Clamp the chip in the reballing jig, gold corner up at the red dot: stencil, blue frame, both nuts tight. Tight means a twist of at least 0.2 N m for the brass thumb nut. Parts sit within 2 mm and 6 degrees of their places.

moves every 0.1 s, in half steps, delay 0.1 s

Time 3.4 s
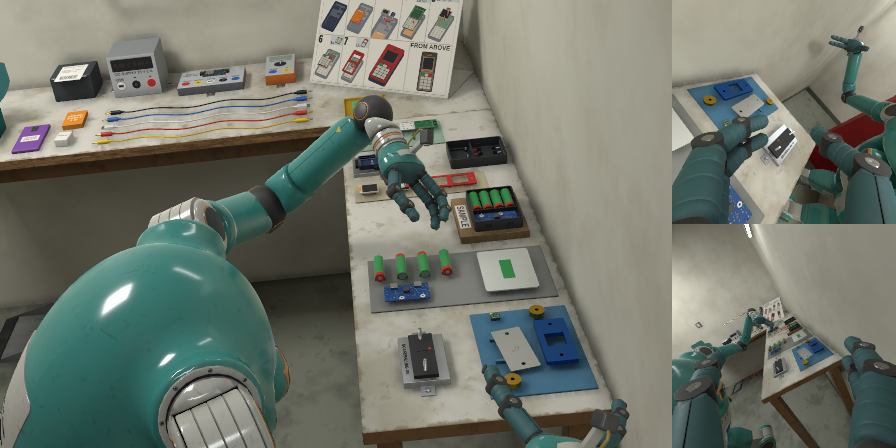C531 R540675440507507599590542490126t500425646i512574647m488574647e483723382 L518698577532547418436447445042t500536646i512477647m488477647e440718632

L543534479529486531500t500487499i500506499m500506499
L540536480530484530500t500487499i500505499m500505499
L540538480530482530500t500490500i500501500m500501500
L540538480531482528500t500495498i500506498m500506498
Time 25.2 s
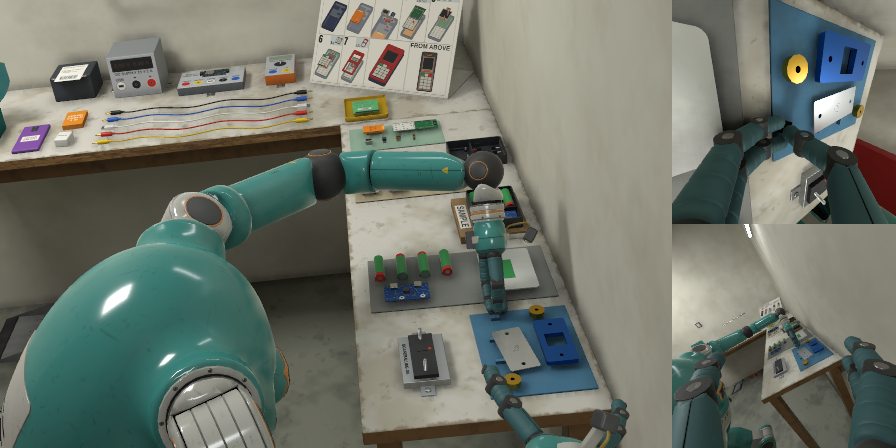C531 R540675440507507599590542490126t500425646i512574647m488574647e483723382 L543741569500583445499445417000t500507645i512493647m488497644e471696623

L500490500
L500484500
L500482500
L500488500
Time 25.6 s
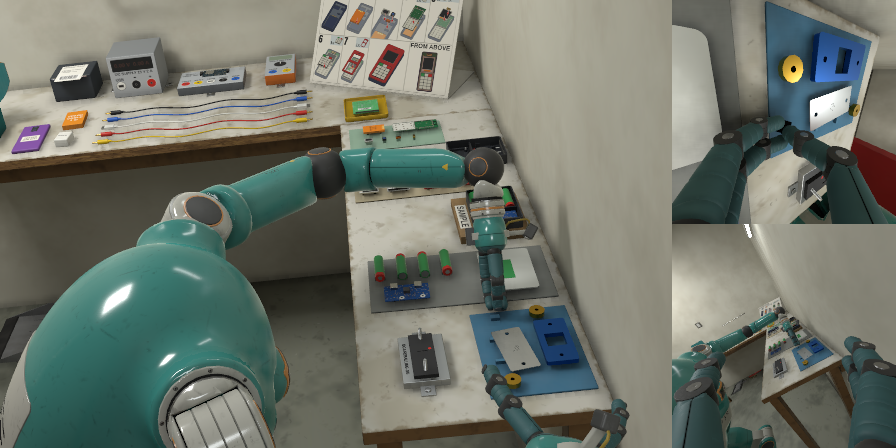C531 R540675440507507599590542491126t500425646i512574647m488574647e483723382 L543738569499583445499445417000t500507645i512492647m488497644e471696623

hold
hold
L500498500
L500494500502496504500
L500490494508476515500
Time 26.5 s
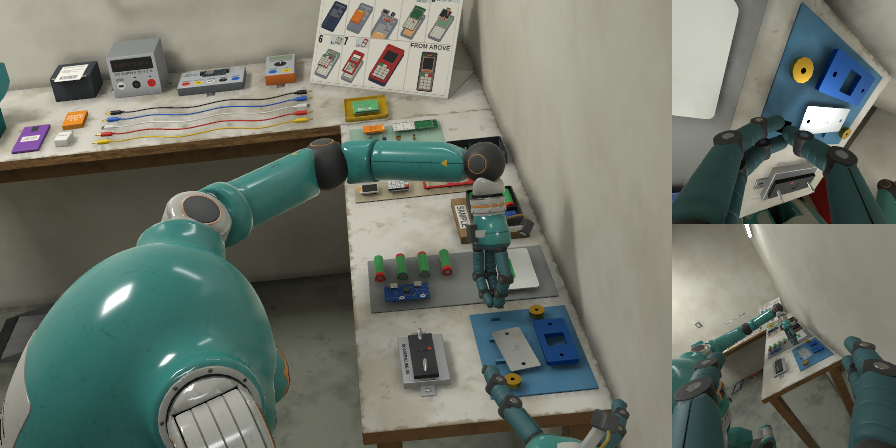C531 R540675440507507599590542491126t500425646i512574647m488574647e483723382 L543735567500590456543461419000t500507645i512492647m488497644e473691622

L499500486530408535500
L500500492530406530500
L498500496530404524500
L498502496528402517500
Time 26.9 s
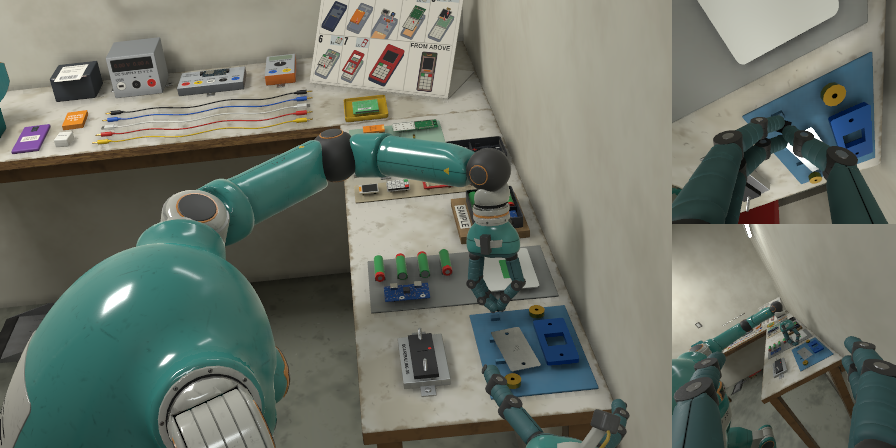C531 R540675440507507599590542491126t500425646i512574647m488574647e483723382 L543735565500598479592492462000t500507645i512492647m488497644e478685618

L500502494526406513500
L500502497522426509500
L500502500516448503500
L500500500508472500500
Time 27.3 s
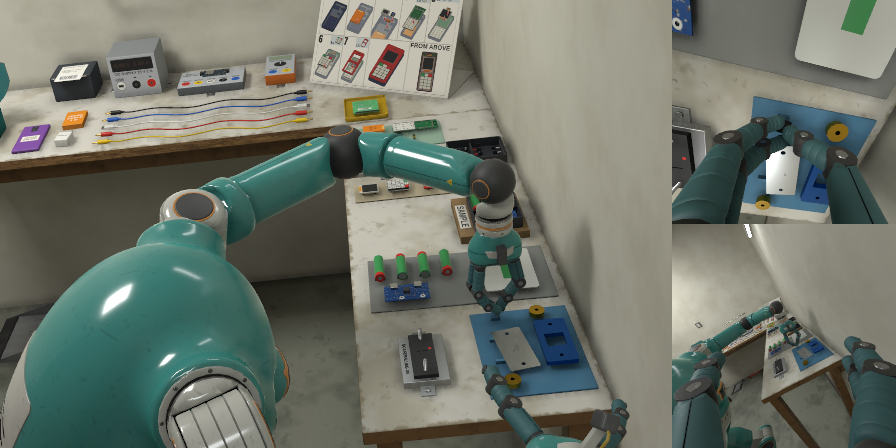C531 R540675440507507599590542491126t500425646i512574647m488574647e483723382 L543736564500600499597500526000t500507645i512492647m488497644e484681612

L500500500503490500500
hold
hold
L500502500
L501506499
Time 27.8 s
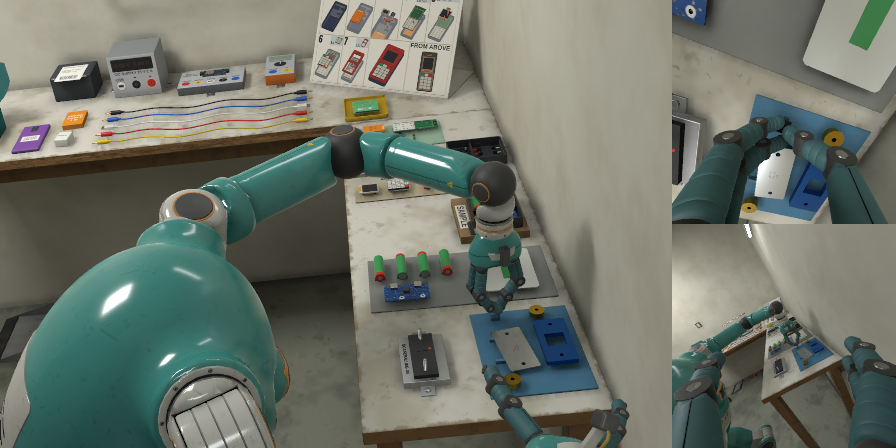C531 R540675440507507599590542491126t500425646i512574647m488574647e483723382 L543736565500600500595500530000t500507645i512492647m488497644e484680612

L503508500500500503500
L503510500
L501512501
L500512500
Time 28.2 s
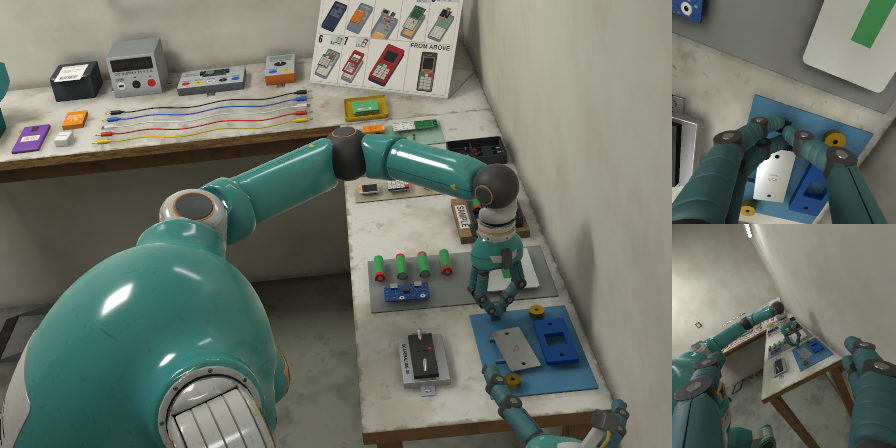C531 R540675440507507599590542490126t500425646i512574647m488574647e483723382 L543737564499600500595501530000t500507645i512492647m488497644e485681611

L500508500
L500506500
hold
hold
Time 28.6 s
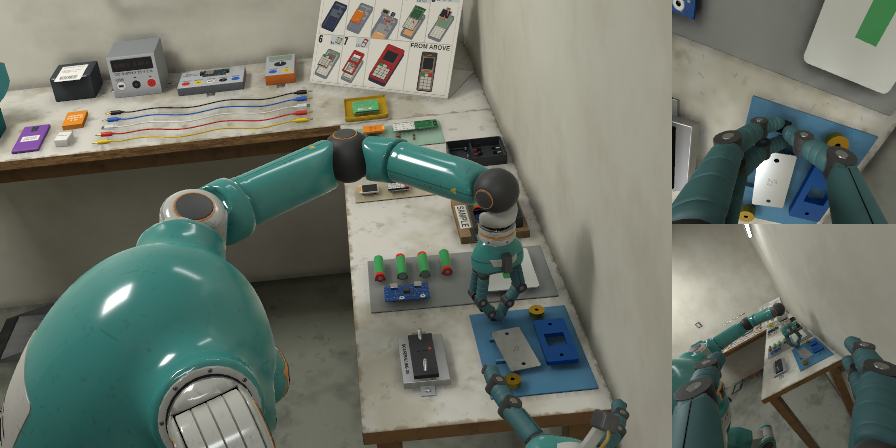C531 R540675440507507599590542491126t500425646i512574647m488574647e483723382 L543739564499600500595501530000t500507645i512492647m488497644e484682611

Lt500495497i500506497m500501500
Lt500500499i500501498m500496501
Lt500505500i500496499m500491502
Lt500507501i500494500m500490502
Lt500508502i500494501
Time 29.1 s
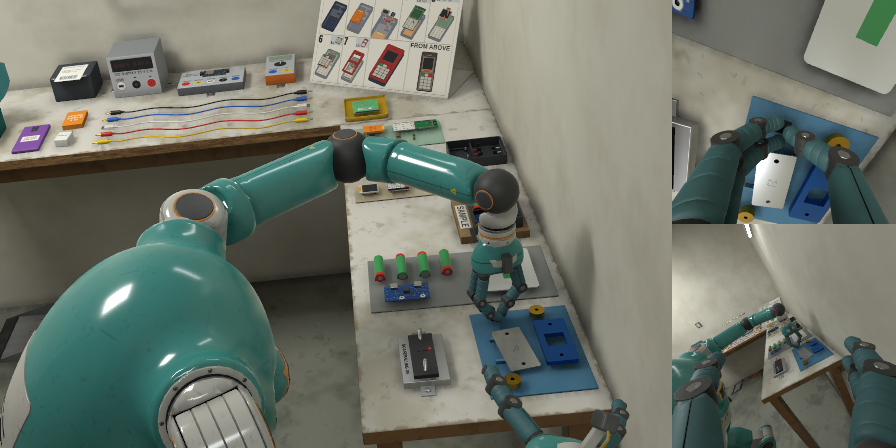C531 R540675440507507599590542491126t500425646i512574647m488574647e483723382 L543739564499600500595501530002t500510644i512491645m488491646e484682611

Lt500506502i500494502
Lt500502501i500494502
Li500494502
Li500493502
hold
Li500493502
hold
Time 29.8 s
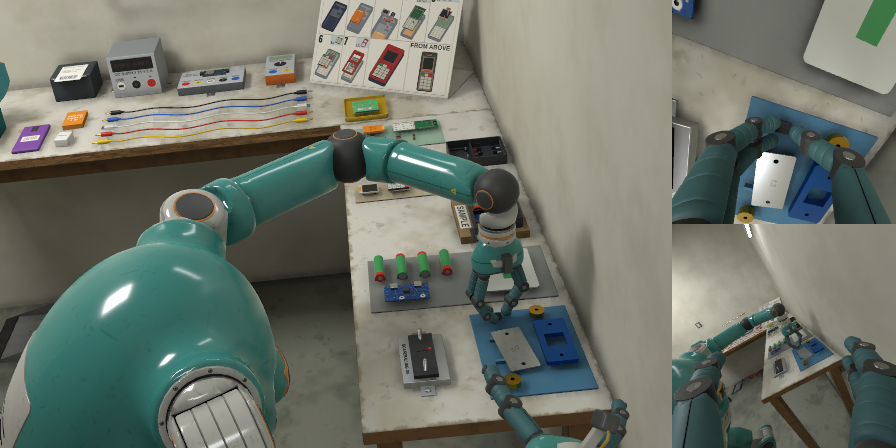C531 R540675440507507599590542491126t500425646i512574647m488574647e483723382 L543739565499600500595501530011t500515646i512487646m488487647e484682611

hold
L500496500i500495502
L500488500i500502500
L500480500i500504499
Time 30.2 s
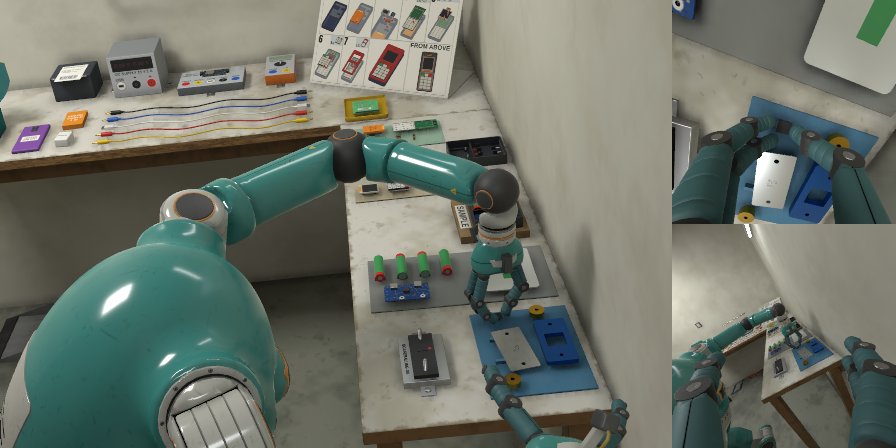C531 R540675440507507599590542491126t500425646i512574647m488574647e483723382 L543738564499600500595501530013t500515646i512482648m488487647e484682611

L500480500
L500486500
hold
Li500501500
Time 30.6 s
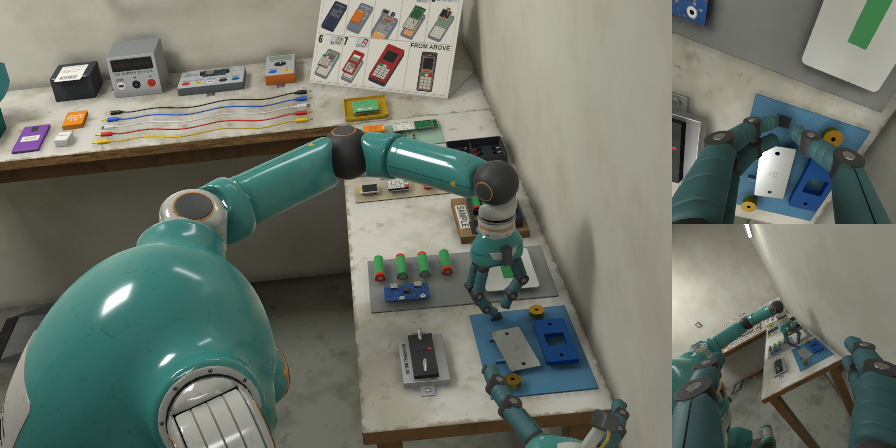C531 R540675440507507599590542491126t500425646i512574647m488574647e483723382 L543735564499600500595501530011t500515646i512486647m488487647e484680611

hold
L500500500500502497500t500494499i500504500m500505500
L496500499501504490500i500505500
L490502499503508481500t500494500i500505500m500505500e477488525
L480502501507514466500t500495500i500505500m500506500e464492540
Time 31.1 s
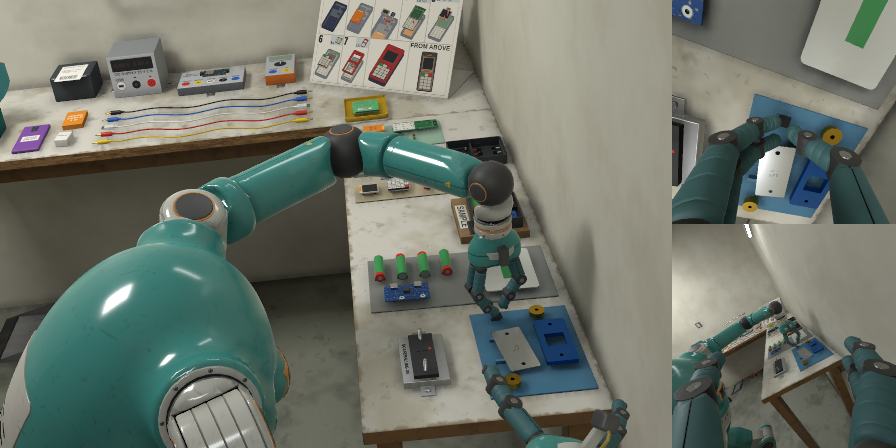C531 R540675440507507599590542491126t500425646i512574647m488574647e483723382 L542735564507600501596493527002t500509645i512490647m488491647e482679614

L475502501509520451500t500496500i500505500m500505500e446496554
L470506500510522447500t500498499i500502499m500502499
L473506500510520447500t500495498i500505498m500504498
L477516498508516461500t500492496i500506497m500506497
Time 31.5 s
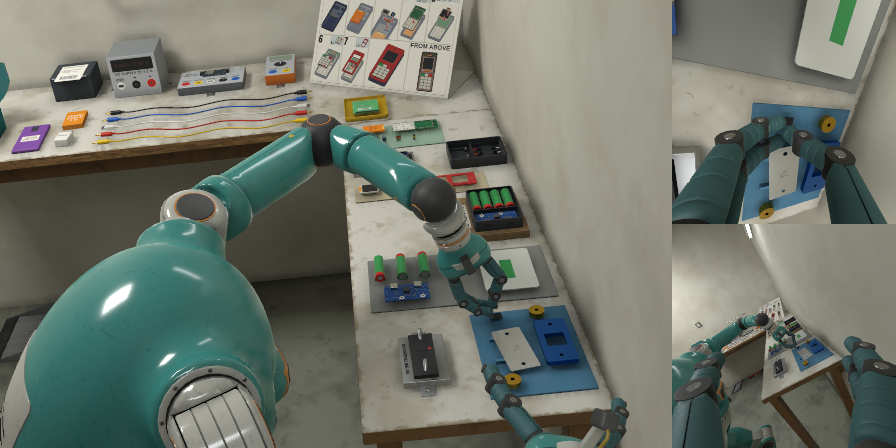C531 R540675440507507599590542491126t500425646i512574647m488574647e483723382 L538736565540592505591460513000t500506645i512494646m488495647e473679623

L487514499503510476500t500492497i500506498m500507498
L496512499501506490500t500496498i500503499m500504499
L499510499500502497500t500499500i500501500m500501500
hold
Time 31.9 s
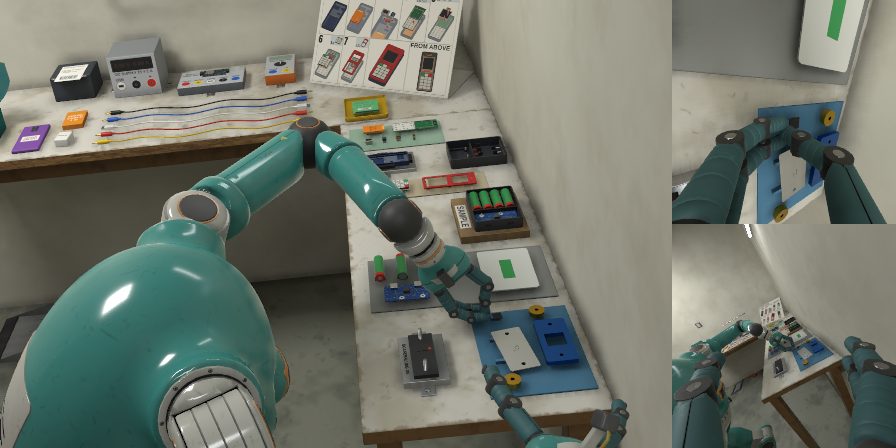C531 R540675440507507599590542491126t500425646i512574647m488574647e483723382 L537738564554584503584446506000t500504644i512496646m488496646e467682627

hold
hold
L504502501m500502499
L506504503
L504508501501500501500
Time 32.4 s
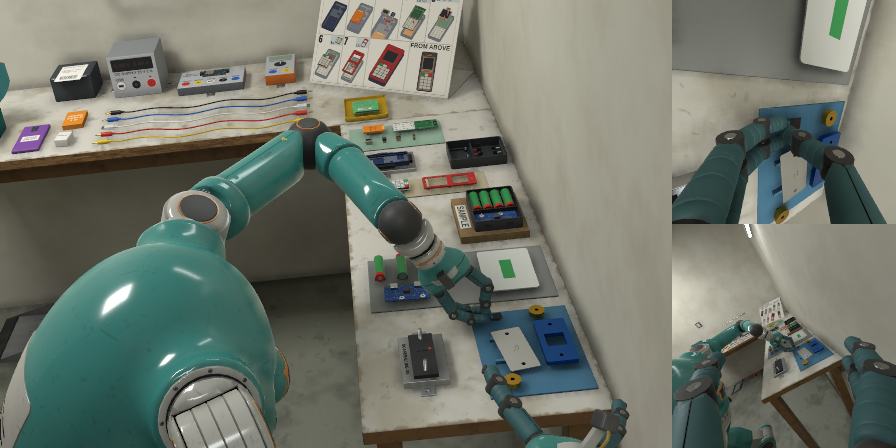C531 R540675440507507599590542491126t500425646i512574647m488574647e483723382 L537739565554584503584446506000t500505645i512495646m488496646e467682627

L503508500
L501506501
L501504501
L503502500
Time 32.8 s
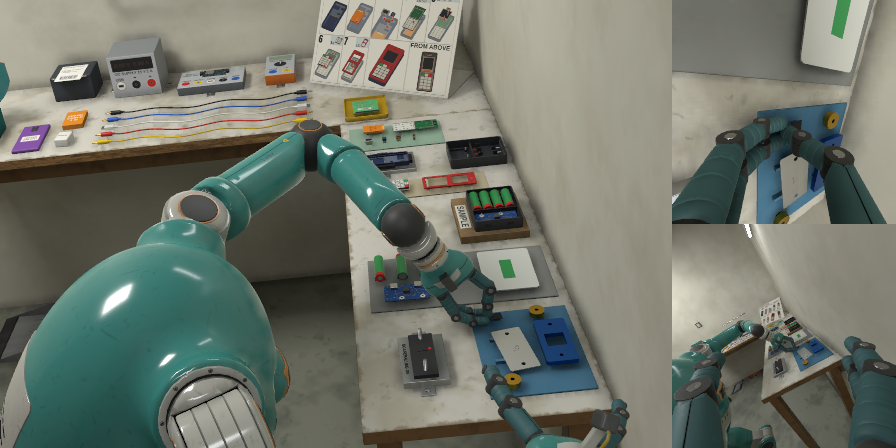C531 R540675440507507599590542491126t500425646i512574647m488574647e483723382 L537740565554584504584446506000t500505645i512495646m488496646e467683627

L504502501
L506502500t500496498i500503499m500503499
L507502501t500497499i500502499
L507502501
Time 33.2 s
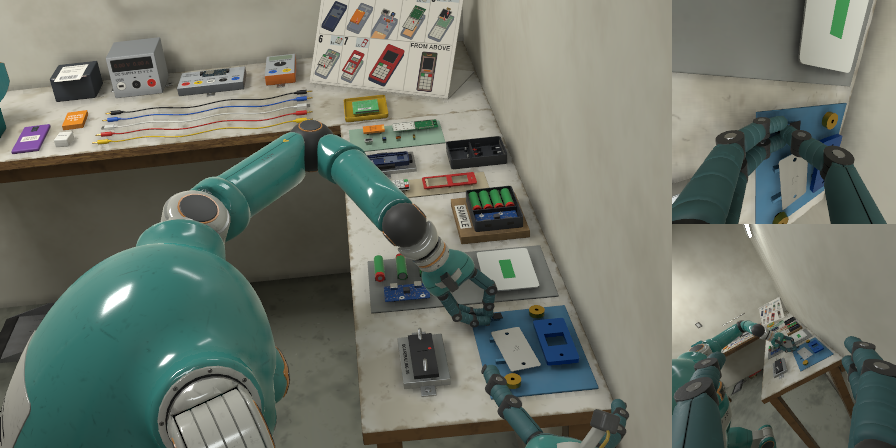C531 R540675440507507599590542491126t500425646i512574647m488574647e483723382 L538740565554584504584446506000t500504644i512495646m488496646e468683627

Lt500499500m500502499
L504502501
hold
hold
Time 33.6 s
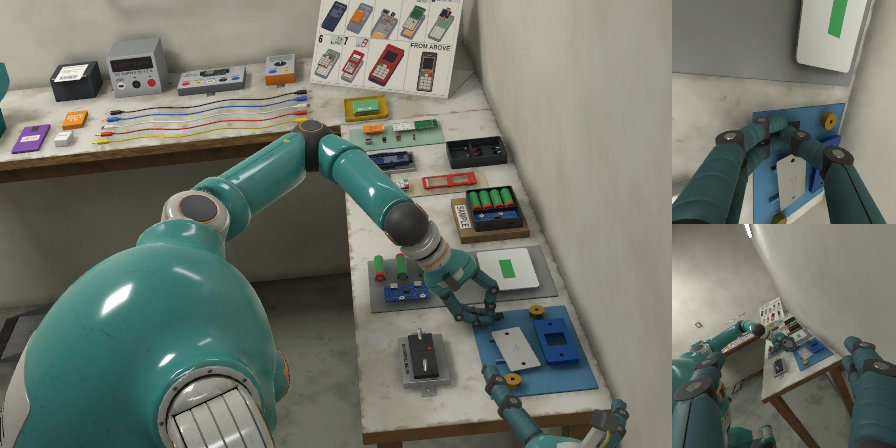C531 R540675440507507599590542491126t500425646i512574647m488574647e483723382 L539740565554584504584446506000t500504645i512495646m488496646e468683627

L500502500
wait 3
L503502500
L506502500
L506502500
hold
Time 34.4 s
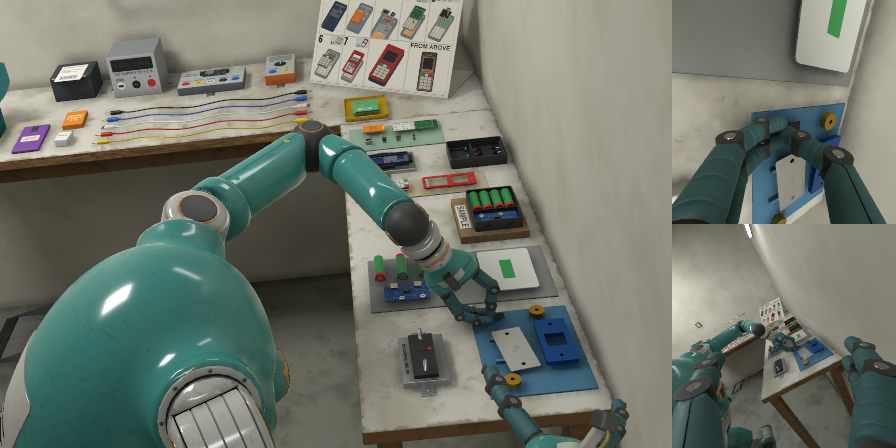C531 R540675440507507599590542491126t500425646i512574647m488574647e483723382 L539740565554584504584446506000t500504645i512495646m488496646e468683626

hold
L500500500t500496499i500503499m500504499
hold
L500500500t500496498
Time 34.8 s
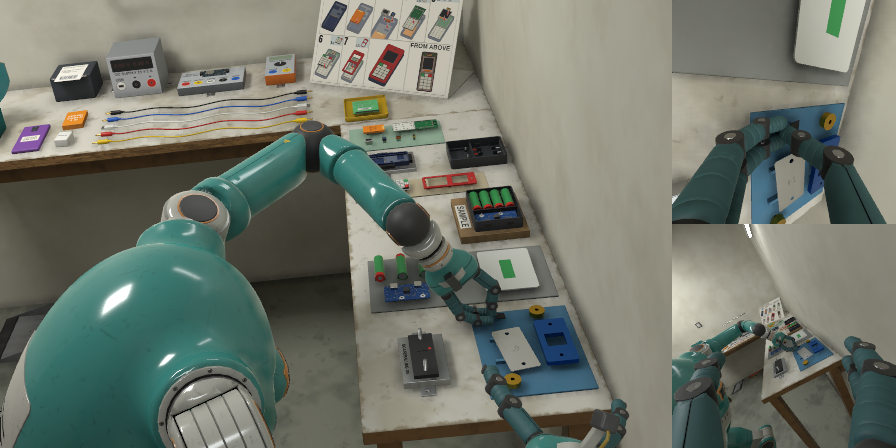C531 R540675440507507599590542491126t500425646i512574647m488574647e483723382 L539740565554584504584446506000t500504645i512495646m488496646e468683626

Lm500504498
Lt500496498i500504499
L500500500
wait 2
L500496500t500500499i500499499m500499499
L500490500t500509500i500492500m500492500
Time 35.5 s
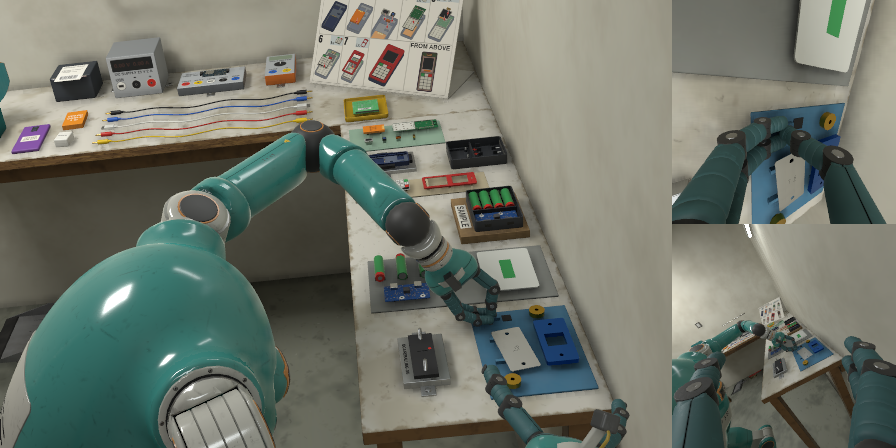C531 R540675440507507599590542491126t500425646i512574647m488574647e483723382 L539740565554584504584446506000t500504645i512496646m488496646e468683626

L500486500t500514500i500487500m500487500
L503484500499500504500t500514501i500488501m500487501
L513488501498500520500
L520494502499502537500
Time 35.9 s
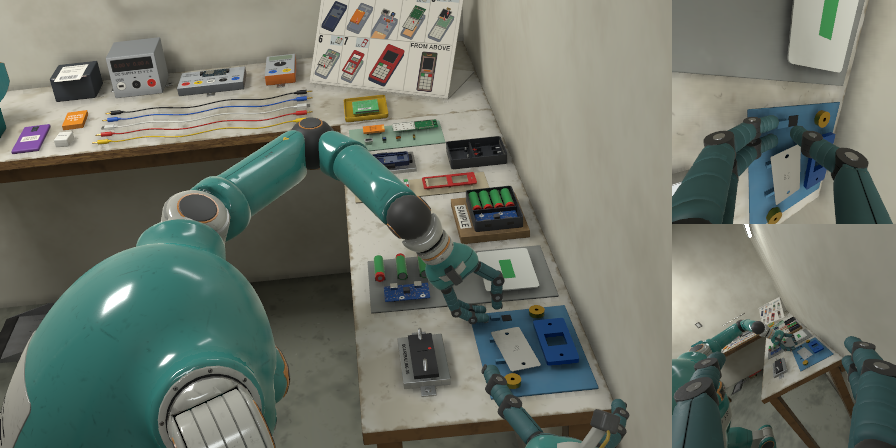C531 R540675440507507599590542491126t500425646i512574647m488574647e483723382 L540737565551586504586449506015t500517645i512485646m488485646e468682626

L527496500500502545500t500501500
L530498500497502548500i500499500
L524502500496502550500e553490448
L517504502497502548500e550492445
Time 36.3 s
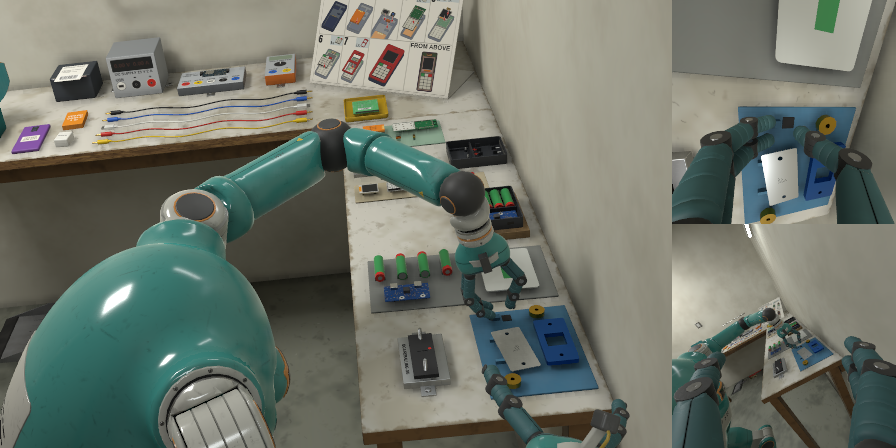C531 R540675440507507599590542490126t500425646i512574647m488574647e483723382 L544737565519598501598481505020t500519645i512483647m488482647e478680618

L510502501498502541500e544502448
L506502500499500531500
L503500500499500516500
L501498501500500506500
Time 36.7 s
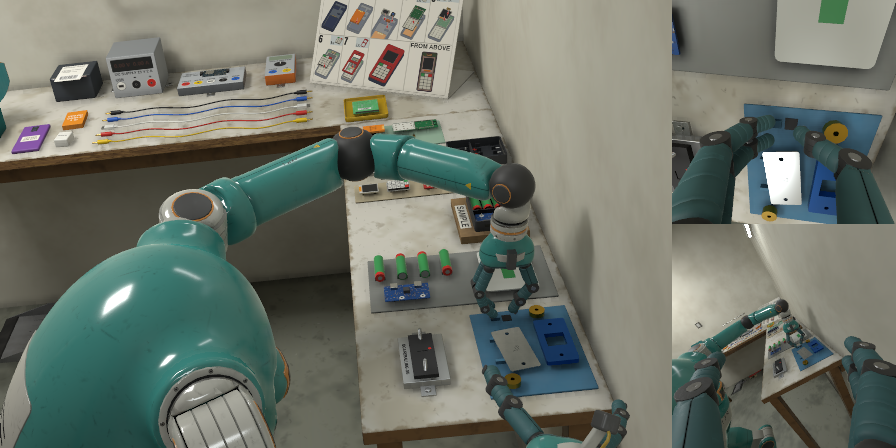C531 R541675440507507599590542490126t500425646i512574647m488574647e483723382 L545737565490599499599510504020t500519645i512482647m488482647e488679607

hold
hold
L500508500500500497500
L500516500
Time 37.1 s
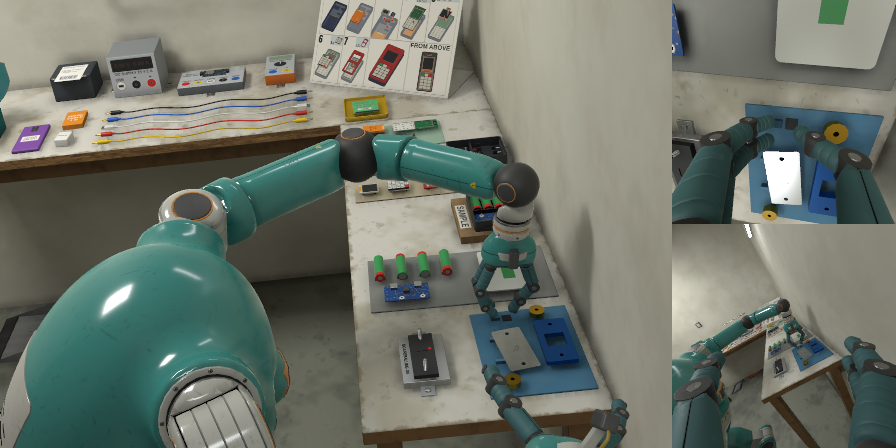C531 R540675440507507599590542491126t500425646i512574647m488574647e483723382 L545738565490599499599510504020t500519645i512482647m488482647e488680607

L499516501
L500510500
L500506500
L499504499
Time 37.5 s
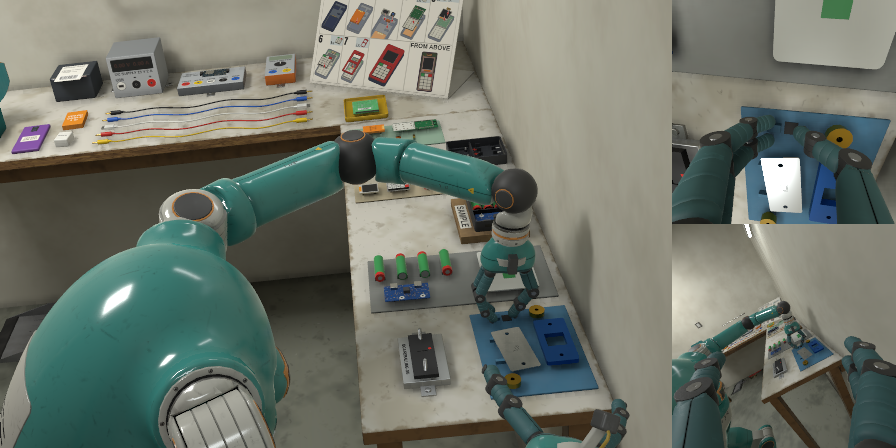C531 R540675440507507599590542491126t500425646i512574647m488574647e483723382 L545740565490600499599510504020t500519645i512482647m488482647e488681607

L496504499
L493504499
L492504500
L492504500
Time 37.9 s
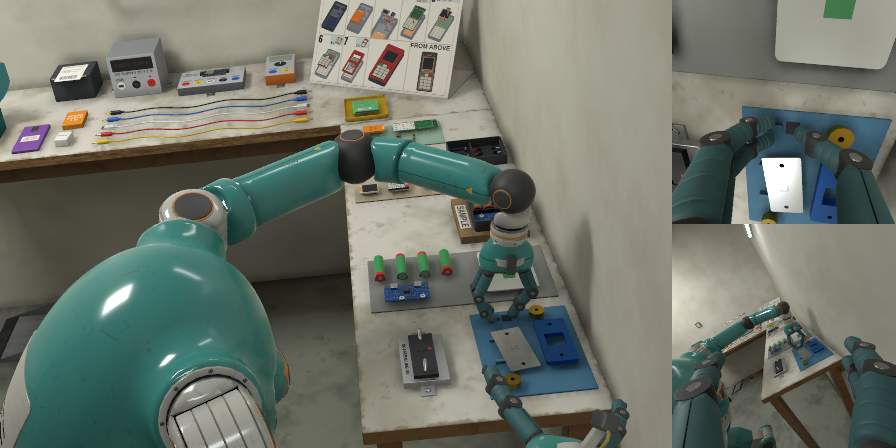C531 R540675440507507599590542491126t500425646i512574647m488574647e483723382 L544740565491600499599509504021t500520645i512482647m488482647e487681608

L492504500
L493504499
L493504499
Lt500498501
